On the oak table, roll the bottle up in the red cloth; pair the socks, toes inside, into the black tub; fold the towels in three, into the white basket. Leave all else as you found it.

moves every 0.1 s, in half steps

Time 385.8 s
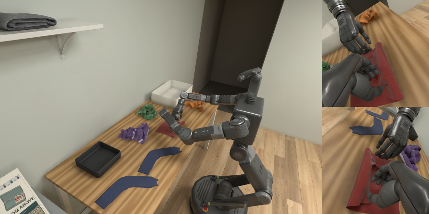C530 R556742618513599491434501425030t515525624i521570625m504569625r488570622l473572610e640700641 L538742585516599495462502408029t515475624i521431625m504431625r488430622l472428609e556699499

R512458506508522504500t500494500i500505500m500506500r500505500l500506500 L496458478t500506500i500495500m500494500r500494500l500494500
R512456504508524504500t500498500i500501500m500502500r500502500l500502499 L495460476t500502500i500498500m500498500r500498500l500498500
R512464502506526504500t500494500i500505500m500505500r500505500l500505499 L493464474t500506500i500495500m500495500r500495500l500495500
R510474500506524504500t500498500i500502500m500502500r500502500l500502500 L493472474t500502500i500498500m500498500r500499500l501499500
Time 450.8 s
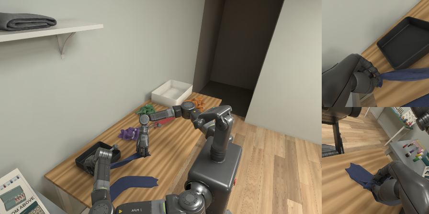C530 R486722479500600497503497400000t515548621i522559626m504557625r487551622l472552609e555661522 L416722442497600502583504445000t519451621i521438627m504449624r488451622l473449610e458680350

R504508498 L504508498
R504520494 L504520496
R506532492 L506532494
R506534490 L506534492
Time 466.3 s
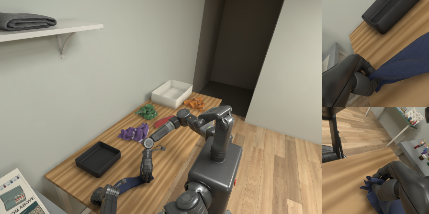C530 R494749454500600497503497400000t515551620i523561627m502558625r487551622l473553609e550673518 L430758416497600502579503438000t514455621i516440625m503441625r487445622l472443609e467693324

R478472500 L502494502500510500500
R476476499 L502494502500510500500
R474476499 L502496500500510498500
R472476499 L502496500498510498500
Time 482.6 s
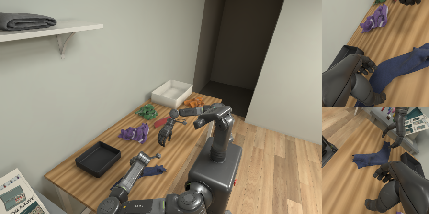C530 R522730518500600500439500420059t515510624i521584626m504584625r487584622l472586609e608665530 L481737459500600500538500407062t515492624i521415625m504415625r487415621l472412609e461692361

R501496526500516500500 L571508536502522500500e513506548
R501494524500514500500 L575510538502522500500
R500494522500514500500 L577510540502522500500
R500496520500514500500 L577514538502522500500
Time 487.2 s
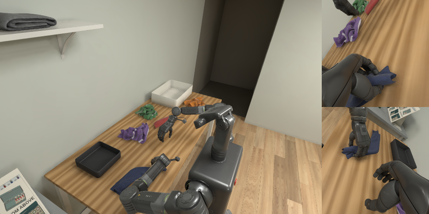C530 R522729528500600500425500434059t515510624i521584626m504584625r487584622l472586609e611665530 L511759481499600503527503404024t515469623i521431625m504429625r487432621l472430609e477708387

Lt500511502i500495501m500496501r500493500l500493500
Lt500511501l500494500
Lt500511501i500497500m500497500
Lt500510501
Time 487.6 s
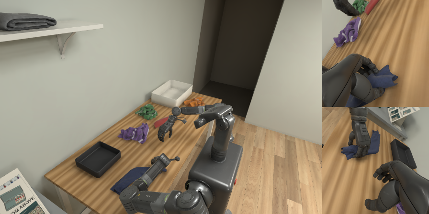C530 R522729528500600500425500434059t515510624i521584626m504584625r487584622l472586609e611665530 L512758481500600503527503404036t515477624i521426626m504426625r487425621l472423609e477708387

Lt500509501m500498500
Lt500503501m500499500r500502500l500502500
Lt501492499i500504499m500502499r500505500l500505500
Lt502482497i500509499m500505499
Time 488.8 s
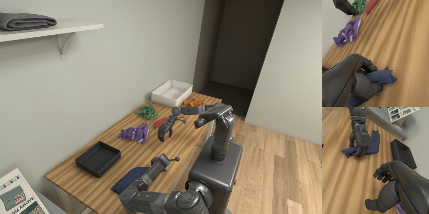C530 R522729528500600500425500434059t515510624i521584626m504584625r487584622l472586609e611665530 L511759481500600503527503404012t516462622i521437624m504434624r487434621l472432609e477708387

Lt499514503m500496501
Lt500513502i500495501m500497501
Lt500509502i500500501m500501501r500501500l500501500
Lt500508501
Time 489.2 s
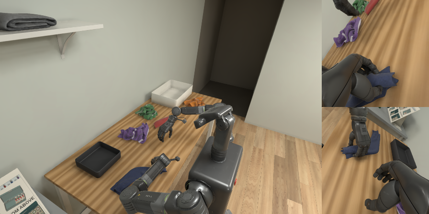C530 R522729528500600500425500434059t515510624i521584626m504584625r487584622l472586609e611665530 L512758481500600503527503404028t515474624i521431626m504431625r487431621l472430609e477708387

Lt501497500i500503500m500501500r500504500l501504500
Lt501487497i500506498m500502499r500505500l501505500
Lt502480495i499509497m500504498
Lt503474491i499512496m500506498
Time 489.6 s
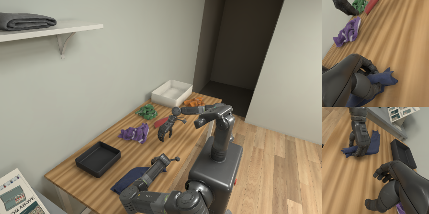C530 R522729528500600500425500434059t515510624i521584626m504584625r487584622l472586609e611665530 L512759480500600503527503404009t516460621i521438624m504435624r487436621l473434609e477708387

Lt502483494
Lt501493498i500505499r500502500l500502500
Lt501491497i500507499m500503500
Lt501492498r500503500l500503500
Lt502486494i500511497m500505499
Lt502487495r500503500l500503500
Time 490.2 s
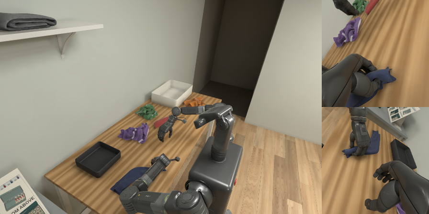C530 R522729528500600500425500434059t515510624i521584626m504584625r487584622l472586609e611665530 L511759480500600503527503404002t516456621i521439624m504438624r487439621l473438609e477708387

Lt502483492i500513495m500506498r500503500
hold
Lt504473485i499519493m501509497l500501500
Lt504471483i499521492
Lt504470482i499522491m501510496r500501500l500501500
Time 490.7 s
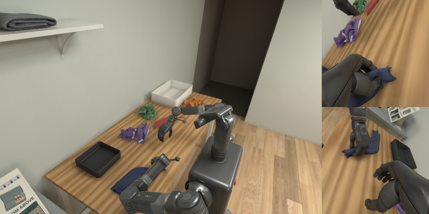C530 R522729528500600500425500434059t515510624i521584626m504584625r487584622l472586609e611665530 L511759481499600503527503404000t517455621i523438625m504440624r487442621l473440609e477708387

Lt504470481i498523490r500502500l500502500
Lm500511496
Lt503471482r500502500l500502500
Li495524490r500502500
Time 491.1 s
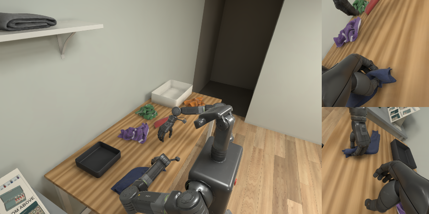C530 R522729528500600500425500434059t515510624i521584626m504584625r487584622l472586609e611665530 L512759481500600503527503404000t516453620i524438625m504442624r487444622l473442609e477708387

Ll500501500
Lm501510495l500501500
Lt505472482i490518492m501512495r500502500l500502500
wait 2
Lt505472482
hold
Lr500501500
Li490517492l500501500
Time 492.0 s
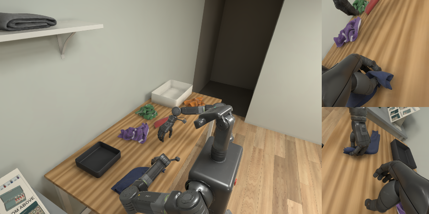C530 R522729528500600500425500434059t515510624i521584626m504584625r487584622l472586609e611665530 L511759480499600503527503404000t515450620i530445624m504440625r487446622l472445609e477708387

L498496498500500496500e496494500
L496486496502500490500t506472482e490490494
L494474496504498482500m501514494
L494464496505498476500t506474483i491516493r500501500
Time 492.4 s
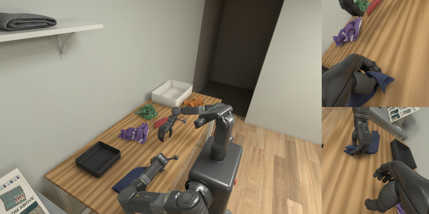C530 R522729528501600500425500434059t515510624i521584626m504584625r487584622l472586609e611665530 L511756480507600504528502404000t514446618i529447623m504439626r487446622l472445609e476707385

L492460496505498474500
L492462496505500472500m501516493
L490464496505498470500r501502500l500501500
L486468494507498470500
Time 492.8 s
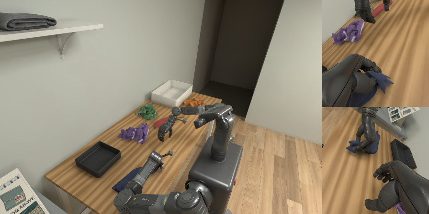C530 R522729528500600500425500434059t515510624i521584626m504584625r487584622l472586609e611665530 L510750480523597507529500404000t514446618i529448624m504439627r487447622l472446609e473706380

L482472494507496470500
L478472492509496468500r500501499
L476472493511494466500
L472474491513494466500
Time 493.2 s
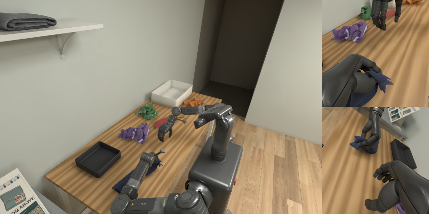C530 R522729528500600500425500434059t515510624i521584626m504584625r487584622l472586609e611665530 L506743479545588515532499405000t514446618i529448624m504439627r488448622l472446609e471706374

L470478491513494468500
L468482489513494468500
L468486489511494468500
L468490489511494470500e501510468
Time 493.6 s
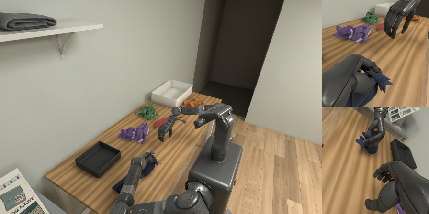C530 R522729528500600500425500434059t515510624i521584626m504584625r487584622l472586609e611665530 L501740478562575523535500407000t514445618i529448624m504439627r488448622l472446609e470709366

L466492487511494470500e503512470
L462494487513492470500
L462496485513492470500
L460496483513492472500
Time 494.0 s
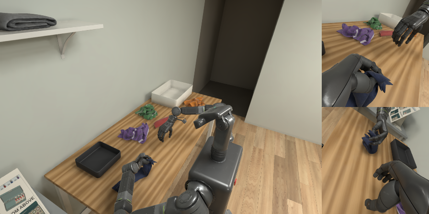C530 R522729528501600500425500434059t515510624i521584626m504584625r487584622l472586609e611665530 L494739476574559532540500408000t514445618i528448624m504439627r488448622l472446609e472712360

L462496483511494476500
L462498481512494478500
L462500481510494480500
L462506479510492482500
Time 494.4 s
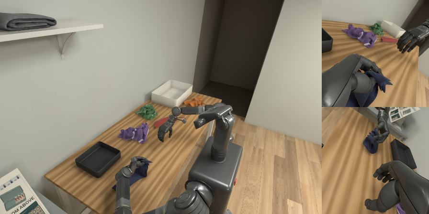C530 R522729528500600500425500434059t515510624i521584626m504584625r487584622l472586609e611665530 L488738474580547538543500410000t514445618i528448624m504439627r488448621l472446609e475717357

L461510477508492486500
L461516475508492486500
L461516475508494488500
L463518477508494488500
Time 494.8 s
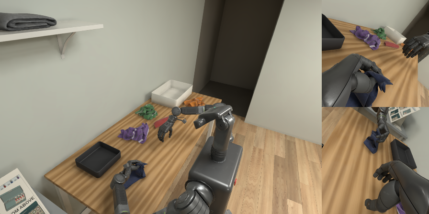C530 R522729528500600500425500434059t515510624i521584626m504584625r487584622l472586609e611665530 L479741470582536545548500412000t514445618i528448624m504438627r488448621l472446609e479721354

L468518479506494490500
L474516481504494492500
L480510486504496494500
hold
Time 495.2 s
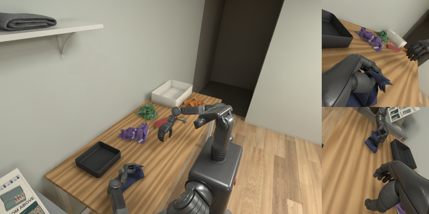C530 R522729528500600500425500434059t515510624i521584626m504584625r487584622l472586609e611665530 L474744467582530549551500414000t514445618i528448624m504438627r488448621l472446609e481724353

L498498496
hold
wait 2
L498502496502496498500
L496504492502492496500
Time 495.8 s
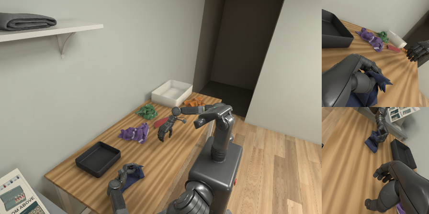C530 R522729528501600500425500434059t515510624i521584626m504584625r487584622l472586609e611665530 L474744467581529550552500415000t514445618i528448624m504438627r488448621l472446609e482724353

L494506490504490494500
L494502490504490494500t506477485i491515493
L496500492t504486492i492511495m501514494r500499500l500499500
L498498494t502504502i493503499m500508497r500495500l500495500
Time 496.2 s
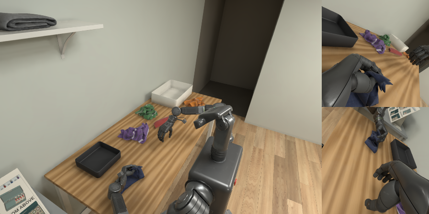C530 R522729528500600500425500434059t515510624i521584626m504584625r487584622l472586609e611665530 L473745465580526555557500418000t513445618i527447624m504438627r488448621l472446609e484726350

L498498496t501518506i494496501m500504498r500493500l500494500
Lt503522507i496495501r500494500l500494500
Lt506525508i497494501m502506497r500496500
Lt505519504i497494501m501503498r500497500l500497500
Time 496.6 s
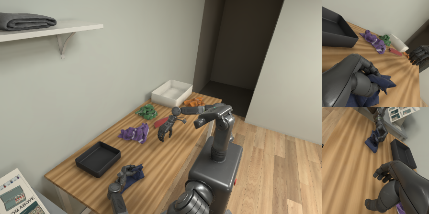C530 R522729528500600500425500434059t515510624i521584626m504584625r487584622l472586609e611665530 L472745465580526555557500418010t516467625i521442625m504442625r488441621l472439609e484726350

L500498496t501506501m500499500l500497500
L498498496t499499499i500498500m500497500r500498500
L496498494m500496501l500498500
L492498492500498500500t499498499i501499499m500495500r500498500l500498500
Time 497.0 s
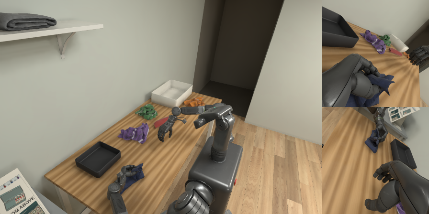C530 R522729528500600500425500434059t515510624i521584626m504584625r487584622l472586609e611665530 L472745465580526555557500418015t515469625i521439626m504439625r488439621l472437609e484726350

L488498486500496500500r500498500
L484498482t500502500i500498500r500497500l500497500e494494484
L482498478500496502500r500498500e492492482
L477498476498496502500t500502500i500497500m500499500r500498500l500497500
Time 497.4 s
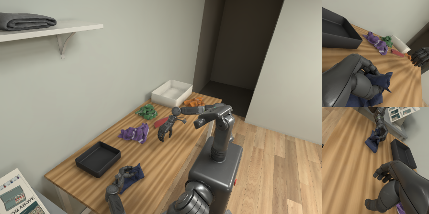C530 R522729528501600500425500434059t515510624i521584626m504584625r487584622l472586609e611665530 L468745462578527557559500419018t515470624i521437625m504436625r487436621l472434609e483725348

L475498475498494502500i500498500
L473496473498494502500t500502500i500497500m500498500r500498500l500498500
L473496471t500502500
L473496469498496502500t500503500i500498500m500497500r500497500l500498500
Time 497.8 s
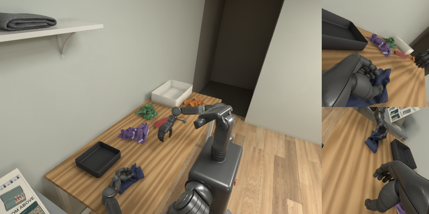C530 R522729528500600500425500434059t515510624i521584626m504584625r487584622l472586609e611665530 L463744457576528559561500421023t515472624i521434625m504434625r487434622l472431609e482724344

L473498467498496504500r500498500
L473496467498498504500t500503500i500498500m500497500r500497500l500498500
L475492467496502506500i500498500l500498500
L473488465494504508500t500503500i500497500m500498500r500498500l500497500
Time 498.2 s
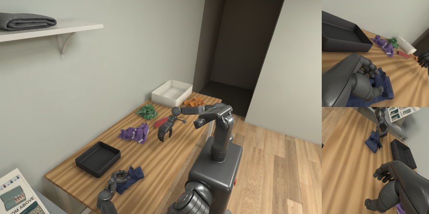C530 R522729528500600500425500434059t515510624i521584626m504584625r487584622l472586609e611665530 L458744451574532559562500422028t515475624i521432625m504431625r487431622l472429609e481722340

L473482461492508512500t500503500i500497500m500497500r500497500l500497500
L471478457490510514500
L469472455488514518500t500503500i500496500m500496500r500496500l500496500
L469472453486516520500i500497500m500498500r500498500l500497500
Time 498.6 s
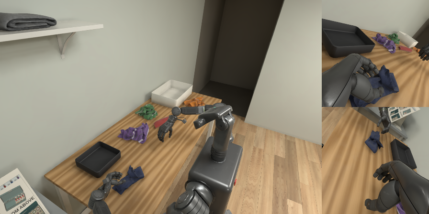C530 R522729528501600500425500434059t515510624i521584626m504584625r487584622l472586609e611665530 L452740443574543551556501417035t515478624i521428625m504427625r487427622l472425610e477717336

L467468453486518522500t500504500i500496500m500496500r500496500l500496500
L469468453487520524500i500498500m500498500r500498500e468450491
L471468455485522526500t500505500i500496500m500496500r500496500l500496500
L473468455485522526500t500502500i500498500m500498500r500498500l500498500
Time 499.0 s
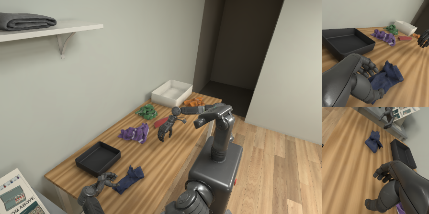C530 R522729528500600500425500434059t515510624i521584626m504584625r487584622l472586609e611664530 L446735434572560536545501411043t515482624i521424625m504424625r487423622l472421610e471708334

L475472459487520524500t500504500i500496500m500496500r500496500l501496500
L477474459489518524500i500498500m500498500r500498500l501498500
L483478462491518524500t500504500i500496500m500496500r500496500l500496500
L487480462493520526500i500498500m500498500r500498500l500498500
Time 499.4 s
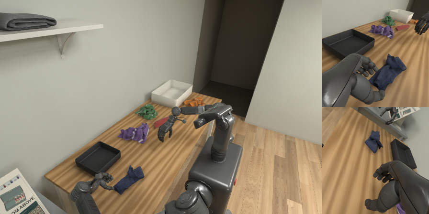C530 R522729528501600500425500434059t515510624i521584626m504584625r487584622l472586609e611664530 L442732426565573523533500406050t514486624i521420625m504420625r487420622l472417610e468701333

L491484462495520526500t501504500i500496500m500496500r500496500l500496500
L493484458495520528500t501502500i500498500m500498500r500498500l500498500
L497484458495520528500t500504500i500496500m500496500r500496500l500497500
L501484458495522530500t500502500i500498500m500498500r500498500
